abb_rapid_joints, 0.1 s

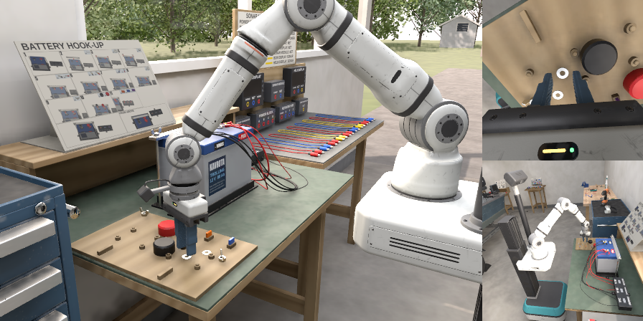R joints -42 47 98 0 35 -28, 479 377 37, 0 0 -100, 94 -33 0, 31. Torso joints 467. Base. Camera -48 1008 487, 50 -82 -30, -85 -52 1
MoveAbsJ [-42.0,47.1,97.8,-0.1,34.9,-28.3], vmax, fine, tool0;
g_MoveTo 30.8;
Set_torso [467.2];
Set_base [0.0,0.0,0.0];

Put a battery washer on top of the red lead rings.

MoveAbsJ [-42.0,48.6,97.5,-0.1,33.6,-28.4], vmax, fine, tool0;
Set_base [0.1,0.0,0.0];
